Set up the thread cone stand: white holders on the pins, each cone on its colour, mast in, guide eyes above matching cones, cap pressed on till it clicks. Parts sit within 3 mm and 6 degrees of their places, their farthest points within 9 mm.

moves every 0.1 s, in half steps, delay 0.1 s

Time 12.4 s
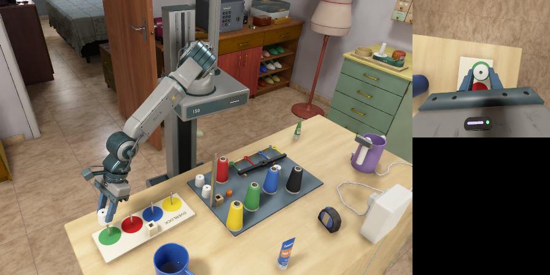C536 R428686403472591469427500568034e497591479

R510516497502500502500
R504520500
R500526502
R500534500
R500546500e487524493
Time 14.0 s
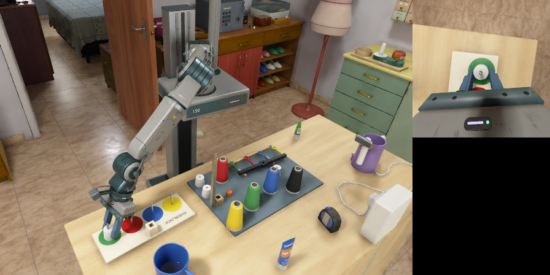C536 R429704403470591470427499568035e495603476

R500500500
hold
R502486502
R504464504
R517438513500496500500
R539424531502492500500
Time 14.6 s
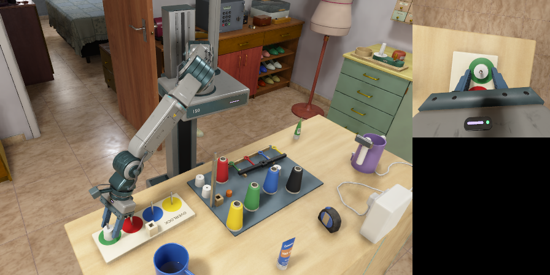C536 R430701403470591470427499568047e496600477

R562426549500484500500
R577442565500480500500
R584462573500478498500e514390553
R590478576502478498500e505402555
R592486576502478500500e495412554
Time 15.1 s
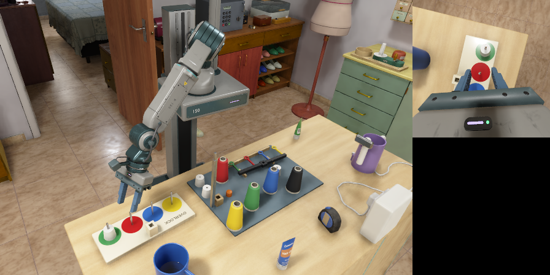C536 R445686416475591466418499558047e503575486

R594490576502478500500
R594492576500478498500
R594494576500478498500
R594494574502478500500
R598494571502476500500
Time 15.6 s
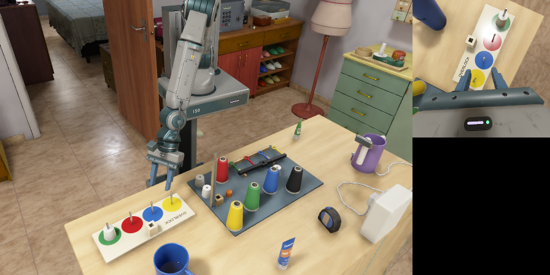C536 R469683435482591462409499541047e498555500

R601494567500476498500
R601492565500478498500
R603492561500478498500e520478526
R610494557502476498500e534480523
R610494555502476498500e536484521
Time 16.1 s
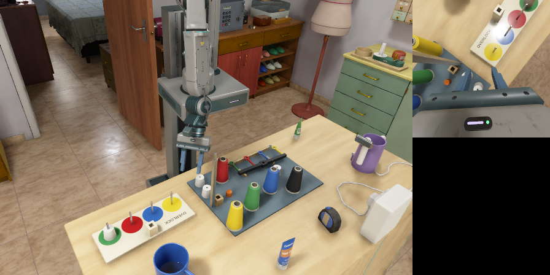C536 R497681453491591459402499519047e497545510

R608492551500478500500
R610492548500478500500
R615492546500478500500
R615494542500476498500
R615494540500476498500
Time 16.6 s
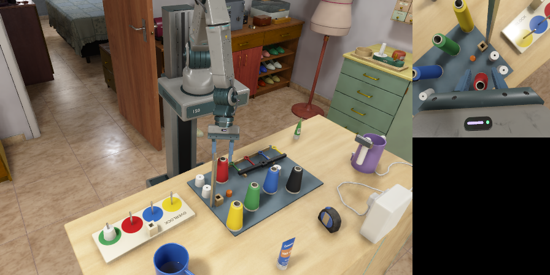C536 R525679465499591458400499499047e510543515

R615492536502478498500
R617492536500478500500
R617496536500478500500
R615504536500478500500
R612516532500478498500
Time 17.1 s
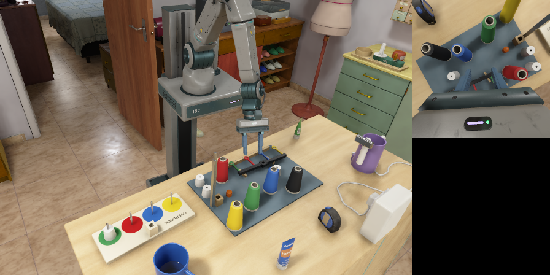C536 R552677474507591459402499482047e523543520

R606534531500476498500
R586552527500478500500
R561566519
R535566509
R514556503
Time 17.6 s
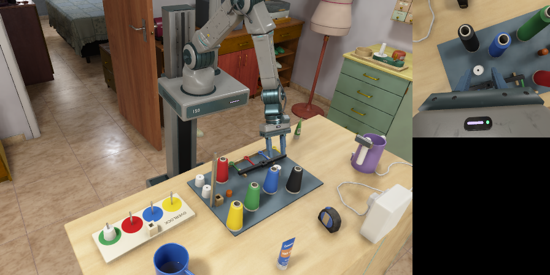C536 R575687481514591461406499465047e536552515

R502536500
hold
R500502500
R498500500
hold
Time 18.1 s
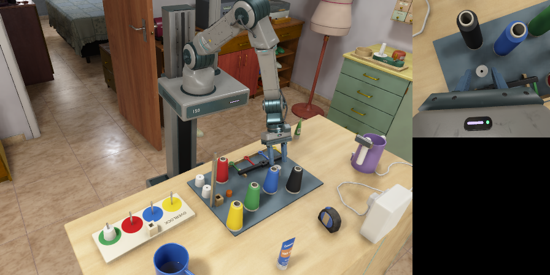C536 R577695481514591461406500465047e539559509

hold
hold
R500514500
R500530500502500500500
R498540500
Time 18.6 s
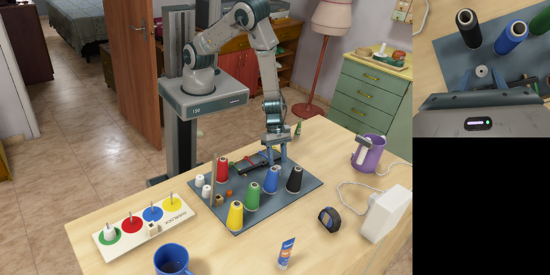C536 R577698481514591461406500465047e539562507

R500538500
R500532500
R500526500
R500516500
hold
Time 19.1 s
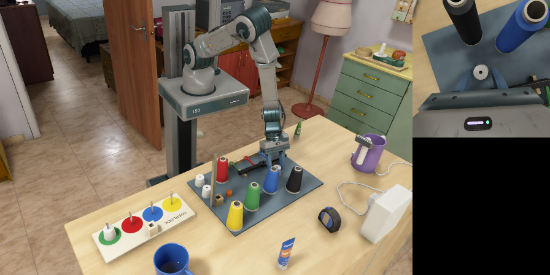C536 R577706481514591462406500465047e540568503

hold
R500498500500500500482
hold
R498500500
hold
R500500500500500500493
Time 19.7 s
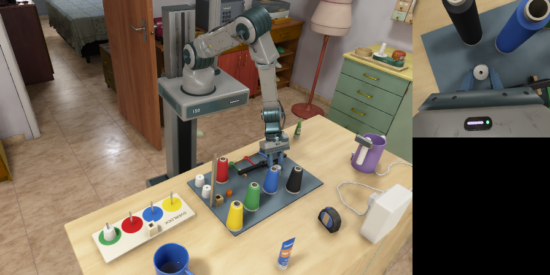C536 R577706481514591462406500465034e540569502

R500500500500500500504
hold
hold
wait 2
R500476500
R498448500
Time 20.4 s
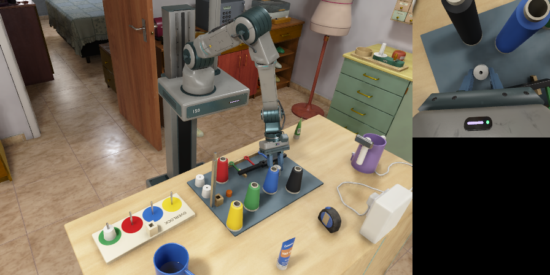C536 R577706481514591462406500465033e540569502

R490414497
R476398496
R455394488500502500500
R435406484500508500500
R412430476500518500500
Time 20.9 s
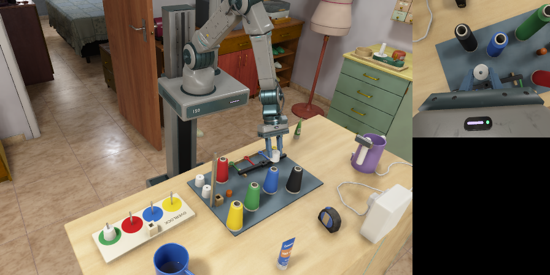C536 R571683479514591462406500466033e534551515

R398454473500524500500
R386476468500526500500
R384492468500524500500
R382502468500524502500
R382504468500522502500
